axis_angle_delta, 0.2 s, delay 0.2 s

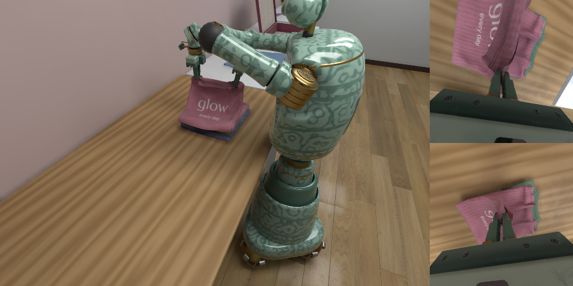R 553 -72 222, -1 -10 -99, -7 -99 10, 7. L 354 -71 222, 20 -8 -98, 3 -100 9, 6. Base. Camera 60 1024 725, 27 -75 -61, -94 -35 2

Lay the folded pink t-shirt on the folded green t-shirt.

right position: 0.0 -0.2 -0.2; rotation: 0.95 -0.08 0.31 1.6; gripper: 0.7
left position: 0.0 -0.2 -0.2; rotation: 0.95 -0.08 -0.31 1.6; gripper: 0.7
base: 0.0 0.0 0.0
